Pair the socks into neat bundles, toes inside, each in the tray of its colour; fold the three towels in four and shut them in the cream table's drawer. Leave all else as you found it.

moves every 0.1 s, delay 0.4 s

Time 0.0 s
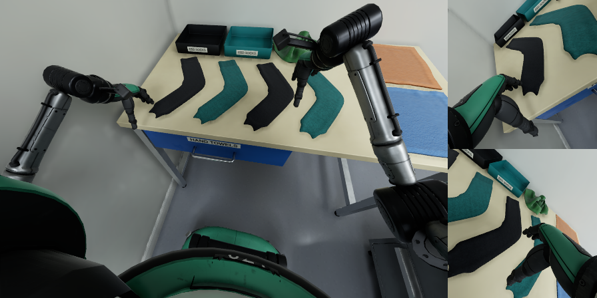C558 R552582353500600501521499598096t515488623i521606624m504606625r487607622l472604602e583579265 L428601349500600499478499402096t515512623i521394624m504394625r487393622l472396602e392578252 E512549

hold
E491499
E468495
E435490
E400484
E372480
E356478
E355478
E369480
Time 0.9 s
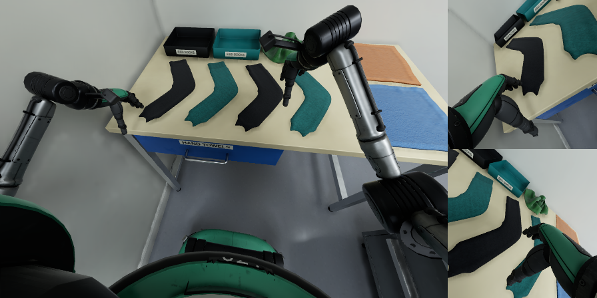C558 R541582357500600501512499599096t515488623i521606624m504606625r487607622l472604602e579579272 L417601342500600499488499401096t515512623i521394624m504394625r487393622l472396602e391578241 E507548

E397484
E434489
hold
hold
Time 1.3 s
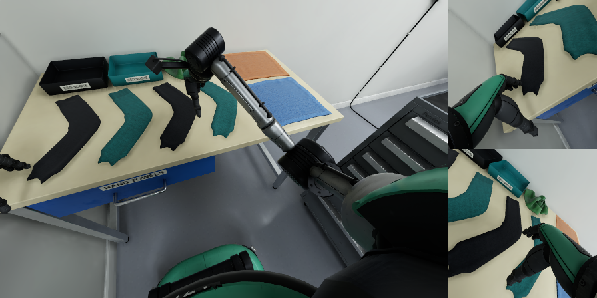C552 R472584359499600501460499592096t515488623i521606624m504606625r487607622l472604602e548580305 L373602283501600500540499408096t515512623i521394624m504394625r487393622l472396602e401580183 E476543

hold
hold
hold
hold
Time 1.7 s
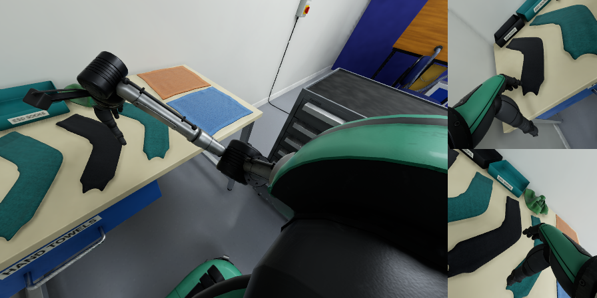C547 R429586340499600500431499572096t515488623i521606624m504606625r487607622l472604602e520582316 L363604235501600500569499427096t515512623i521394624m504394625r487393622l472396602e424582150 E456540

hold
B501496504
B502488512
B505477523
B507466534
B509456543
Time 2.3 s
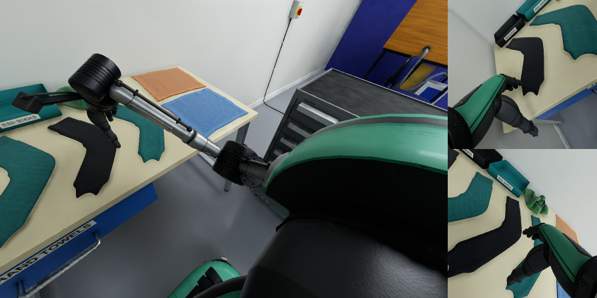C546 R428586339499600500429499571096t515488623i521606624m504606625r487607622l472604602e518582316 L363604233501600500570499429096t515512623i521394624m504394625r487393622l472396602e425582149 E455540

B511448551
R501500501 L501499501 B514442558
B516437564
B517433569
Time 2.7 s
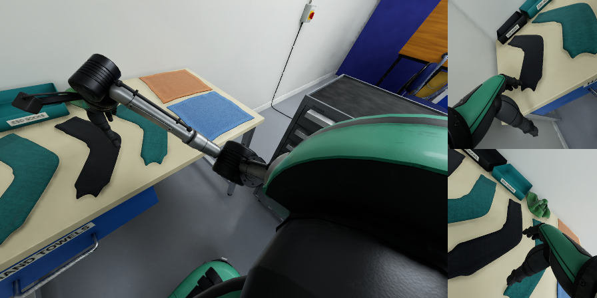C546 R428586339499600500429499571096t515488623i521606624m504606625r487607622l472604602e519582315 L363604233501600500570499429096t515512623i521394624m504394625r487393622l472396602e423582149 E455540

B517429572
B518428573
B518428573
B517430571
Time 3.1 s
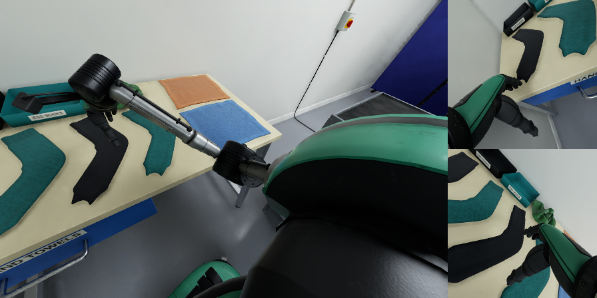C546 R428586339499600500429499571096t515488623i521606624m504606625r487607622l472604602e519582314 L363604233501600500570499429096t515512623i521394624m504394625r487393622l472396602e422582149 E455540

B516433568
B515437563
B514443557
B511451549
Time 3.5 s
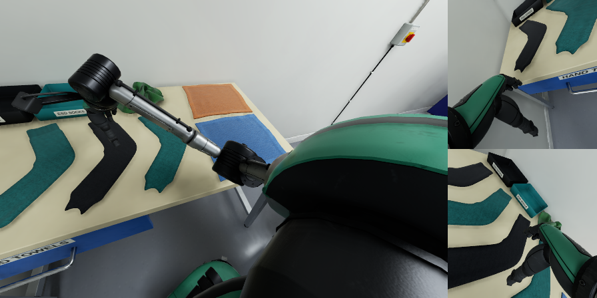C546 R428586339499600500429499571096t515488623i521606624m504606625r487607622l472604602e518582313 L363604233501600500570500429096t515512623i521394624m504394625r487393622l472396602e421582149 E455540

B509460541
B506469532
B504479522
B502489511
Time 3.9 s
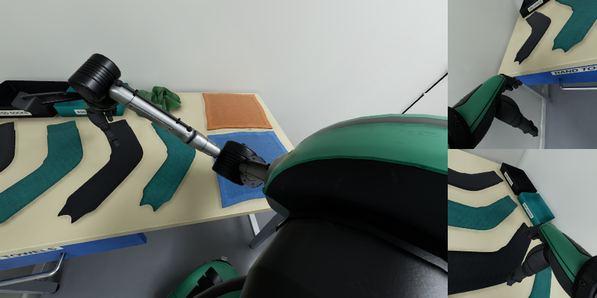C546 R428586339499600500429499571096t515488623i521606624m504606625r487607622l472604602e518582314 L363604232501600500570500429096t515512623i521394624m504394625r487393622l472396602e422582148 E455540

hold
hold
hold
hold
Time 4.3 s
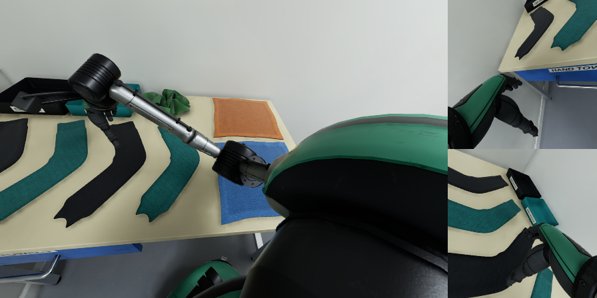C546 R428586339499600500429499571096t515488623i521606624m504606625r487607622l472604602e518582315 L363604232501600500570499429096t515512623i521394624m504394625r487393622l472396602e424582149 E455540

hold
E504500
E524500
E555500
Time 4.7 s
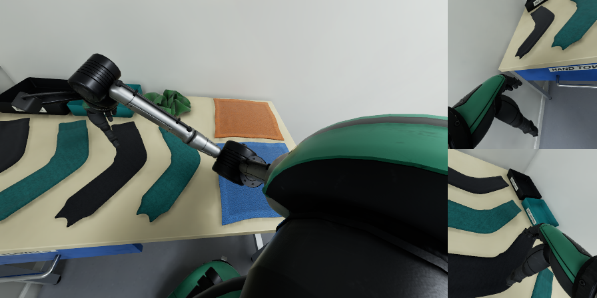C546 R428586339499600500429499571096t515488623i521606624m504606625r487607622l472604602e519582317 L363604233501600500570499429096t515512623i521394624m504394625r487393622l472396602e425582149 E455540

E586500
E603500
E599500
E572500
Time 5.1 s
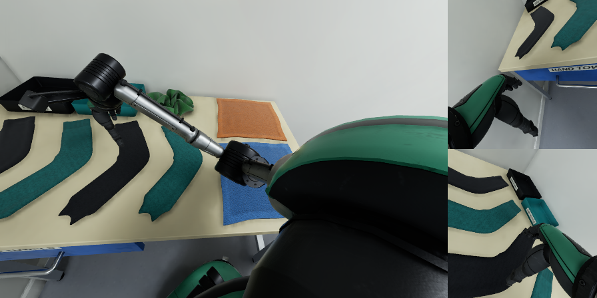C547 R432586342499600500432499574096t515488623i521606624m504606625r487607622l472604602e522582316 L363604238501600500567499426096t515512623i521394624m504394625r487393622l472396602e422582152 E457540

hold
hold
hold
hold
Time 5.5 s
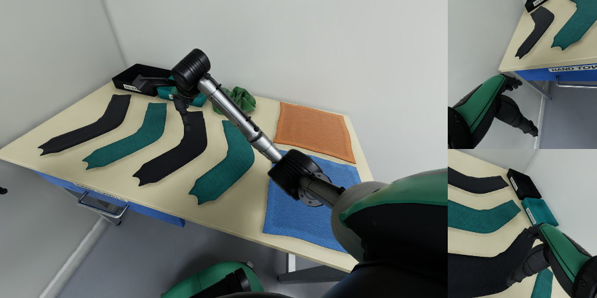C549 R479585360499600501465499594096t515488623i521606624m504606625r487607622l472604602e552581302 L376603289501600500534499406096t515512623i521394624m504394625r487393622l472396602e399581188 E479540

hold
hold
R503500501t500501500i500499500m500499500r500499500l500499500 L505498500500501500500t500499500i500501500m500501500r500501500l500501500
R506500502500501500500t500506501i500494501m500493500r500493500l500495503 L511495500500503500500t500494501i500506501m500507500r500507500l500505503
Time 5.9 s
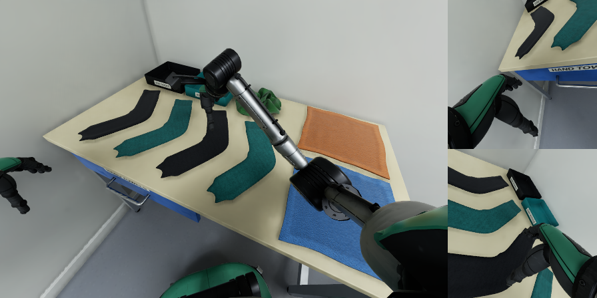C549 R491585361499600501474499597096t515488623i521606624m504606625r487607622l472604602e559581297 L382603301501600500525499403096t515512623i521394624m504394625r487393622l472396602e395581198 E485540

R511501503t500511501i500489501m500488500r500488500l500492504 L519492501500505500500t500489501i500511501m500512500r500512500l500508504
R515502503500502500500t500515501i500486501m500488500r500488500 L524490502500506500500t500485501i500514501m500512500r500512500
R518502504500503500500t500513500i500488500m500488500r500488500l501493503 L530489502500508500500t500487500i500512500m500512500r500512500l500507503
R519502505500503500500t500508500i500494500m500493500r500494500l501494502 L534487502500509500500t500495500i500502500m500502500r500506500l500506502
R520502506500503500500t500511500i500495500r500493500l500492503 L536487502501509500500t500489500i500506500m500505500r500507500l500508503
R520503506500503500500t500504500i500498500m500498500r500498500l500493502 L537488502500509500500t500496500i500502500m500502500r500502500l500507502
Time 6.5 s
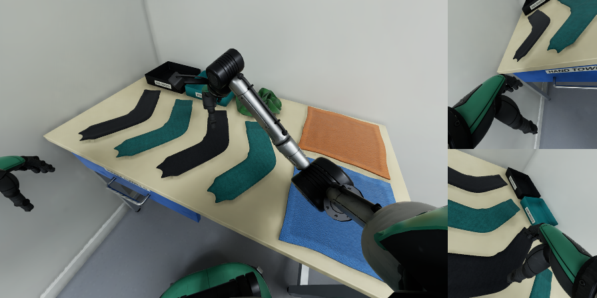C549 R494585362499600501475499597091t515494624i521599625m504600625r488600622l472600605e560581296 L386602301500600500522499402091t515506624i521401625m504400625r487400622l472400605e395581198 E485540

R520503506500503500500t500503500i500499500m500499500r500496500 L537488503500510500500i500504500m500505500r500504500
R519503505500503500500t501516499i500491500m500494500 L537489503500510500500t500499500i500500499m500501500
R518503505t500499500i500498500m500498500 L536490503501509499500t500484499i500508500m500504500
R517503505500502500500t500503500i500497500m500498500 L536491502500509499500t500501500i500502500m500502500
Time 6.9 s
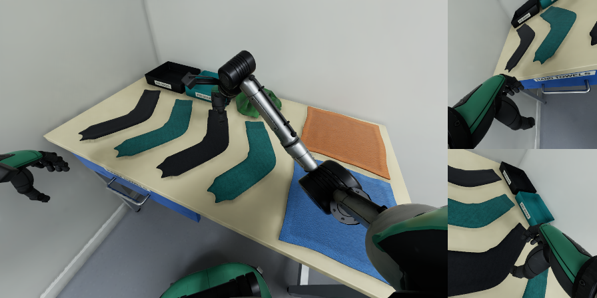C549 R501586364499600501478499598066t515507624i521588626m504589625r488589622l473591608e565582295 L399597302500600500511500401069t515494624i521410626m504409625r488411622l472409608e394580200 E485540

R517502505500503500500t499491500i500503500 L537492502500510500500m500503500
R517503504499503499500m500499500 L537493502500510500500t500509500
R516503504499503499500 L537494503501509500500
R515503504500503500500 L537495503501509500500
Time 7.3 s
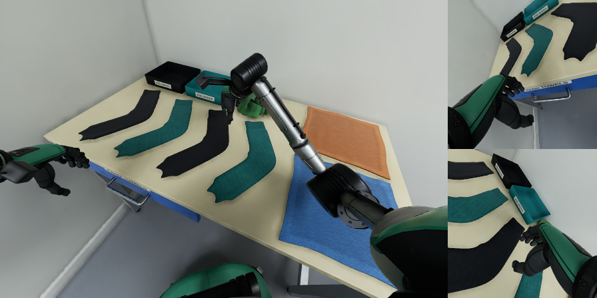C549 R509588366499600501482499598050t516519624i521581626m504585625r488585622l473587609e569583293 L414593303500600500497500400058t515487624i521415625m504413625r488415622l472413609e392580204 E485540

R514503504500503500500 L538497503500510500500
R513502503500503500500 L538498502500510499500
R513502503 L540499502500510499500
R513502503500502500500 L541499502500509500500
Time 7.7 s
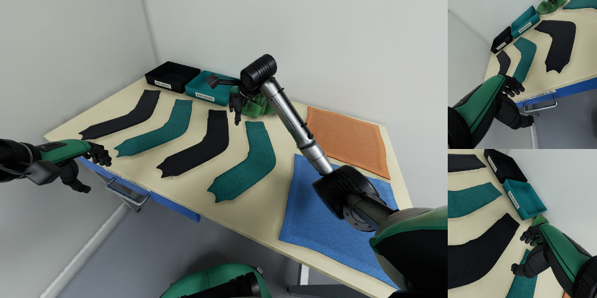C549 R515589368500600500486500599059t515510624i521584626m504585625r488585622l473587609e572583293 L428590303499600500484500401060t515491624i521416625m504416625r488415622l472413609e392580212 E485540

R513502503500502500500 L544500503500509500500
R513502504500502500500 L547500504500509500500
R513502503500502500500 L549501503500510499500
R513502503 L549500503500510499500
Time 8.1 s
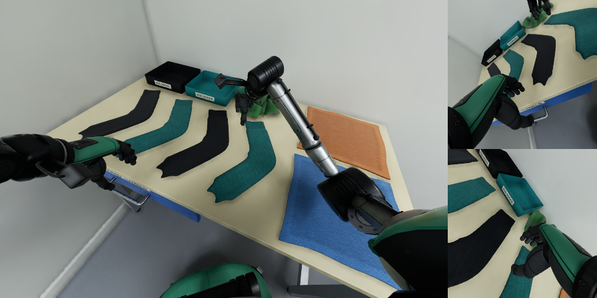C549 R521590369500600500490500599059t515510624i521584626m504584625r488585622l473587609e575583291 L443590304500600500471500404060t515491624i521416625m504416625r488415622l472413609e395583220 E485540

R513502503500502500500 L549501503500509500500
R513501503500502500500 L550501503501509500500
R512501503500502500500 L549502503501509500500
R511502503500502500500 L547502503500510499500
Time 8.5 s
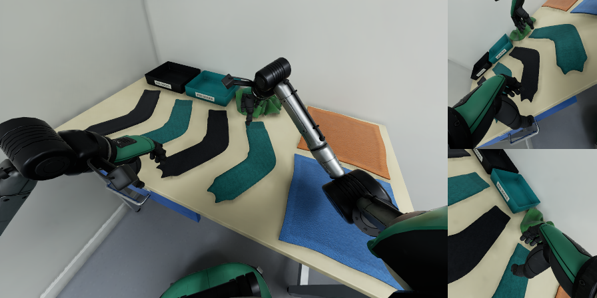C549 R526591371500600500492500600059t515510624i521584626m504584625r488585622l473587609e577583290 L462590306499600500459500409060t515491624i521416625m504416625r488415622l472413609e402586233 E485540

R510502502 L544503503500510500500
R510503502500502500500 L542503502500510500500
R509503502 L538504502501509500500
R508504502500502500500 L534504502501509499500
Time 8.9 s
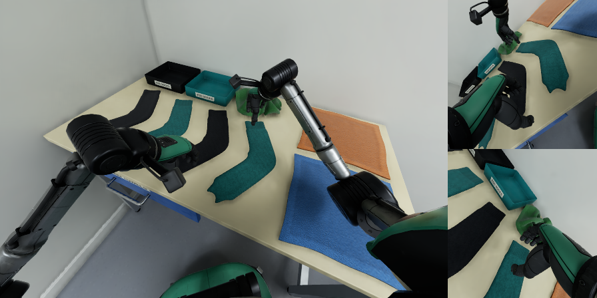C549 R531592372500600500495500600059t515510624i521584626m504584625r488585622l473587609e580583289 L481591307499600500448500415060t515491624i521416625m504416625r488415622l472413609e412588244 E485540

R506504501500502500500 L529505502500509499500
R505504501500502500500 L524505501500509499500e510497510
R504505501500502500500 L517506501500509500500e502494509
R502507500501502500500 L512508501500509500500e497493506
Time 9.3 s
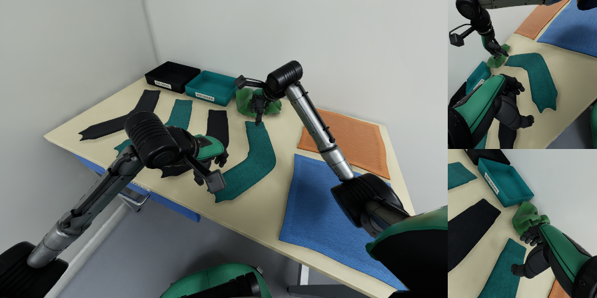C549 R535593373500600500497500600059t515510624i521584626m504584625r488585622l473587609e582583288 L498592308499600500437499422060t515491624i521416625m504416625r488415622l472413609e423589253 E485540

R501512500 L506512501500506500500e495497500
R500517499 L502517500500503499500
R500518500 L500519499
R500516500 L500516500
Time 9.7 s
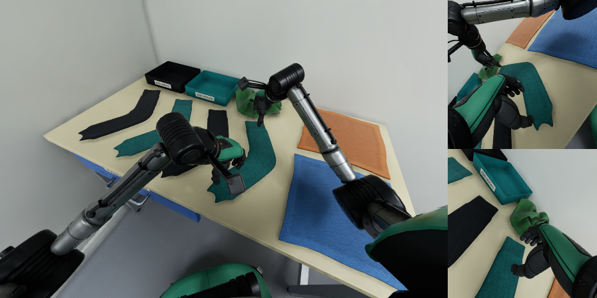C549 R537595374499600500500500600059t515510624i521584626m504584625r488585622l473587609e582584287 L508594309500600500428500431060t515491624i521416625m504416625r488415622l472413609e427587257 E485540

R500509500 L499509500
R500504499
hold
L500500500
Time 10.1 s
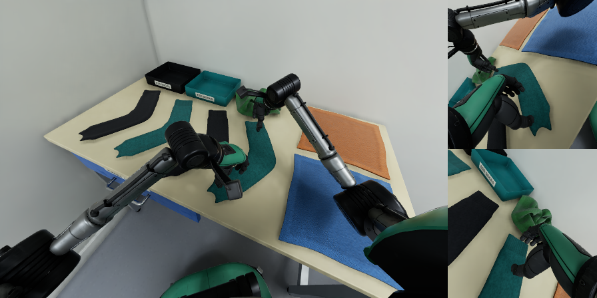C549 R537601374500600500501500600059t515510624i521584626m504584625r488585622l473587609e583585285 L510601309500600500424500435060t515491624i521416625m504416625r488415622l472413609e425588256 E485540

hold
R500501500 L500502500
R500505500 L500505500
R500508500 L500508500
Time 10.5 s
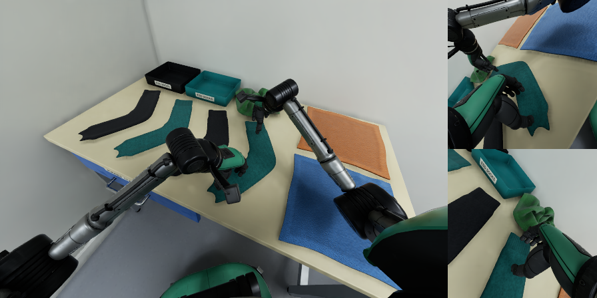C549 R537603374499600501501500600059t515510624i521584626m504584625r488585622l473587609e583586284 L509603309500600500424500435060t515491624i521416625m504416625r488415622l472413609e425588255 E485540

R500509500 L500509500
R500507500 L500507499
hold
hold
L500500500
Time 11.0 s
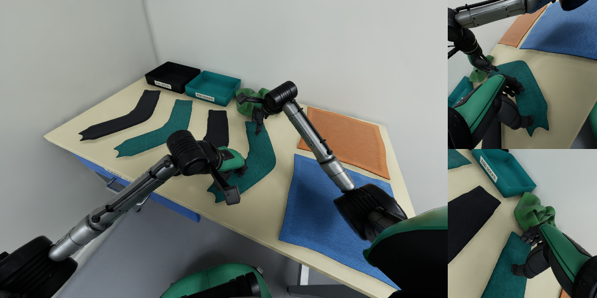C549 R537605374499600500501500600059t515510624i521584626m504584625r488585622l473587609e583587283 L509605309500600500424500435060t515491624i521416625m504416625r488415622l472413609e425589254 E485540

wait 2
R500500500 L500500500
R500501500 L500501500
R500502500
L500501500
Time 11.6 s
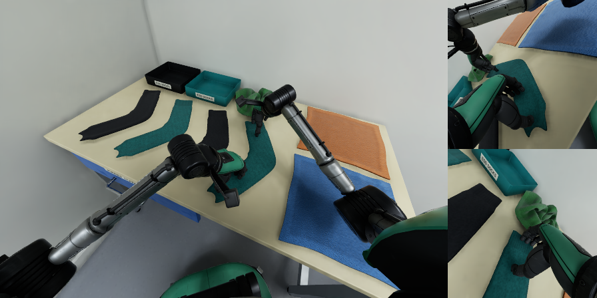C549 R537607374499600500501500600059t515510624i521584626m504584625r488585622l473587609e583587282 L509607309500600500424500435060t515491624i521416625m504416625r488415622l472413609e424589253 E485540

L500501500
hold
hold
hold
R500501499
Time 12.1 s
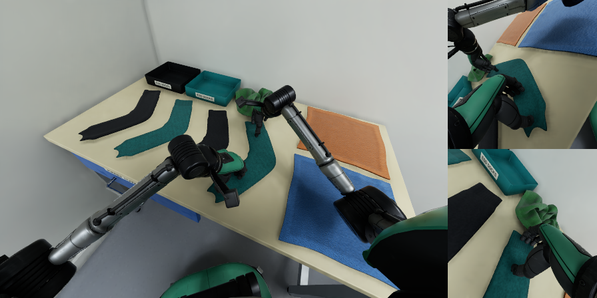C549 R537608374499600501501500600059t515510624i521584626m504584625r488585622l473587609e583587282 L509608309500600500424500435060t515491624i521416625m504416625r488415622l472413609e424590253 E485540

L500500500
R500501500 L500501500
R500502500
L500501499
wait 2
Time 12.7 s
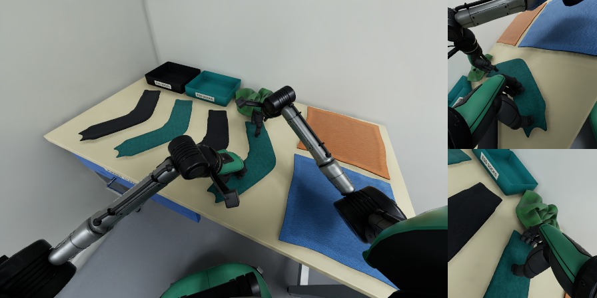C549 R537608374499600501501499600059t515510624i521584626m504584625r488585622l473587609e583587282 L509608309500600500424500435060t515491624i521416625m504416625r488415622l472413609e424590253 E485540

hold
Rt501499500 L500501501501500500500
hold
R500502499500500499500i500500499 L500502500
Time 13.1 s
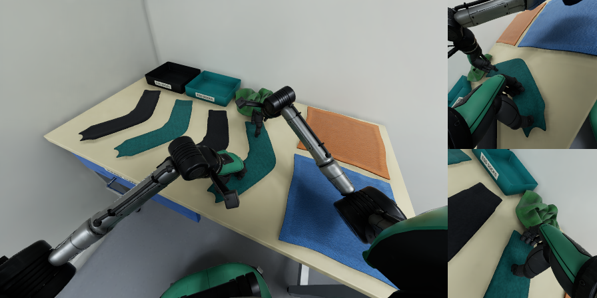C549 R537608374499600501501499600059t515510624i521584626m504584625r488585622l473587609e583587282 L509608309500600500424500435060t515491624i521416625m504416625r488415622l472413609e424590253 E485540

R500502499501500499500 L500502500501500499500
hold
hold
hold
Ri500500501 L500501500
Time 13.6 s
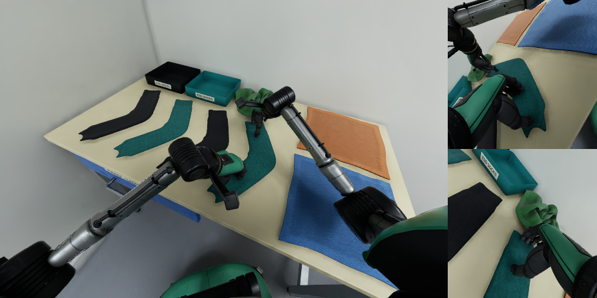C549 R537608374500600502501498600060t515509624i521584625m504584625r488585622l473587609e583587282 L509609309501600501424501435060t515491624i521416625m504416625r488415622l472413609e424590252 E485540

L500502500
hold
hold
R500502499t500503500i500498500m500497500r500497500l500498500 L501501501t500496500i500503500m500503500r500503500l500502500
R500502498t500505500i500496500m500495500r500495500l500496500 L502501502t500494500i500505500m500505500r500505500l500505500
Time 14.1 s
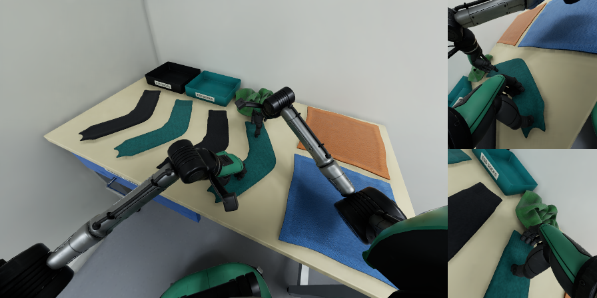C549 R537608374500600502501498600060t515510624i521584625m504584625r488585622l473587609e583588282 L510610309501600502424502435060t515491624i521416625m504416625r488415622l472413609e424590251 E485540

R500502497t500505500r500495500l500496500 L502501502m500505500r500505500
R500502497t500505500i500495500m500495500r500495500l500496500 L502501502t500495500i500505500m500505500r500505500l500504500
R500502497t500505500i500495500m500495500r500495500l500496500 L502501502t500496500i500505500m500505500r500505500l500504500
R501502497i500495500m500495500r500495500l500496500 L503501502t500496500i500505500m500505500r500505500l500504500
R501502497t501504500i500495500m500495500r500495500l500496500 L503501502t500496500i500505500m500505500r500505500l500504500
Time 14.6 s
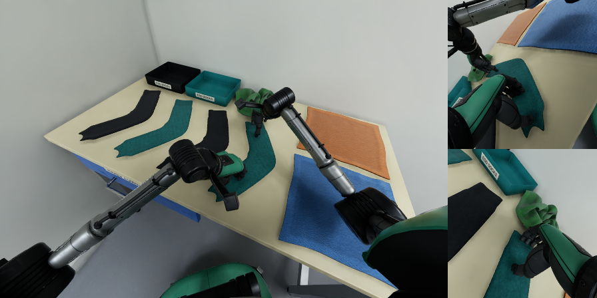C549 R537608374500600502501498600055t515512624i521582626m504581625r488582622l473583609e584588282 L510610310501600501424502435054t515488624i521419625m504419625r488418622l472417609e424590252 E485540

R500502497t500504500i500495500m500495500r500495500l500496500 L502501502t500496500i500505500m500505500r500505500l500504500
R500502497t500504500i500494500m500495500r500495500l500496500 L502501503t500496500i500505500m500505500r500505500l500505500
R500502497t500504500i500494500m500495500r500495500l500496500 L503501503t500496500i500505500m500505500r500505500l500505500
R501502497t501504500i500494500m500495500r500495500l500496500 L503501502t500496500i500505500m500505500r500505500l500505500
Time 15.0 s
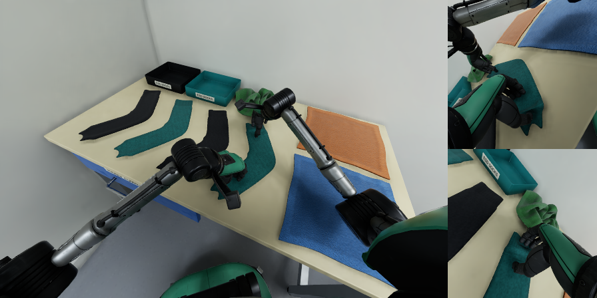C549 R537608372500600502501498600045t515516624i521577626m504576625r488576622l473579609e584588281 L511610310501600501424502435044t515484624i521425625m504425625r488424622l472422609e425590252 E485540

R501502497t501504500i500494500m500495500r500495500l500495500 L502501502t500496500i500505500m500505500r500505500l500505500
R501502496t500504500i500494500m500495500r500495500l500495500 L502501502t500495500i500505500m500505500r500505500l500505500
R500502496t500504500i500494500m500495500r500495500l500495500 L502501502t500495500i500506500m500505500r500505500l500505500
R500502497t500504500i500494500m500495500r500495500l500495500 L503501502t500495500i500506500m500505500r500505500l500505500
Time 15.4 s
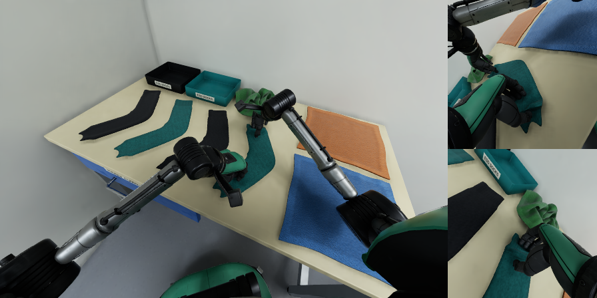C549 R537608371500600502501498600035t514520624i521570626m504570625r488570622l472574609e584588280 L512610311501600501424502435035t515481624i521431625m504431625r488430622l472427609e426590253 E485540

R501502497t500503500i500494500m500495500r500495500l500495500 L503501502t500495500i500506500m500506500r500505500l500506500
R501502497t500504500i500494499m500495500r500495500l500494500e505499499 L503501502t500495500i500506500m500506500r500505500l500506500
R501502497t500504500i500494499m500495500r500495500l500494500 L502501502t501495500i500506500m500506500r500505500l500506500
R500502497t500504500i500494500m500495500r500495500l500494500 L502501502t501495500i500506500m500506500r500505500l500506500
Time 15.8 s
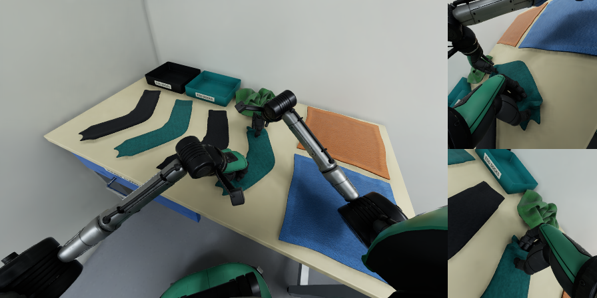C549 R537608370500600502501498600023t515525624i521563626m504564625r488564622l472568609e585589279 L513610312501600501424502435024t515476624i521437626m504437626r488436622l472434609e427590254 E485540

R500502496t500504500m500495500r500494500l500494500 L502501502t500495500i500507500m500506500r500505500l500506500
R500502496t500504500i500495500m500495500r500494500l500494500 L503501502t500495500i500507499m500506499r500505500l500506500
R501502497t500504500i500494499m500495500r500494500l501494500 Lt500494500i500507498m500506499r500505500l500506500
R501502498t500505500i500494499m500495500r500494500l501494500 L501501501t500494500m500506500r500505500l500506500
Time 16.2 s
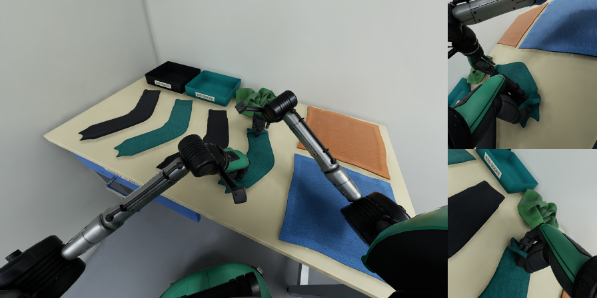C549 R537608369500600502501498600013t515529624i521556625m504558625r488558622l472561609e586588279 L514609313501600501424502435012t515471624i521444626m504444626r488442622l472441609e428590255 E485540

Rt500505500i500495499m500495500l501495500 Lt501493500m500504500r500505500
Rt500505500m500495500 Lt501488497i499505499m500502499
Rt500507500 Lt503472489i498514494m501507496
Rt500511497i499493498m500497498 Lt506459479i497523489m501511493
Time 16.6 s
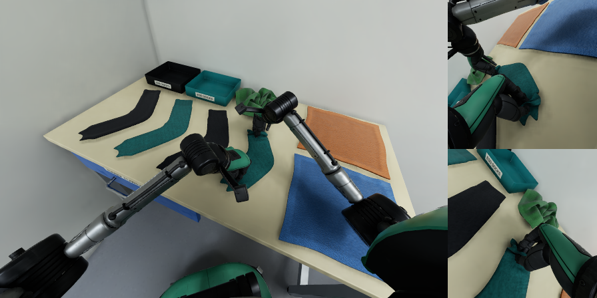C549 R537608367500600502501498600004t515533624i521551626m504552625r488550622l472553610e587588278 L514609313501600502424502435002t514467625i521450625m504450625r488448622l472448610e429590255 E485540

Rt502527489i498484493m501492495 Lt507456475i498524487m501513492
Rt505541479i497476488m501487493
R500501500t506543476i497474487m501486493 L500499500t506457476m500512493
R500498500 L500496500
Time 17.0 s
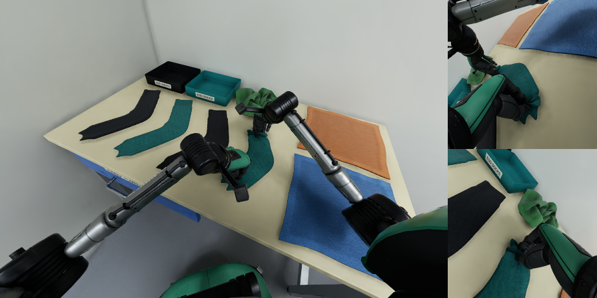C549 R537608367500600502501498600001t515534626i521550626m504549627r488547622l473549610e587588278 L515609313501600502424502435000t514465625i520451625m505452626r488452622l472451610e429590255 E485540

R500494500 L500492500
R500488500m501487492 L501487500
R500483500 L501483500
R500479500m501487492 L500480500
